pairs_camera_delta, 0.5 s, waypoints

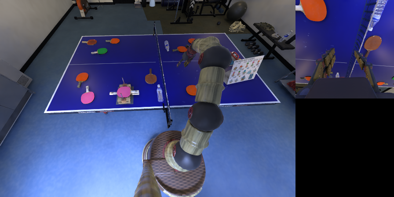R 344 -340 997, -7 20 98, -98 19 -10, 68. Base. Head -3 60. Camera 1037, 1 -49 -87

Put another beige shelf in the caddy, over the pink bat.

position x=+5 y=+0 z=+0 rotation rx=+0.0 ry=-0.3 rz=+0.1 | base forward=+1 left=-117 turn_left=+0.0
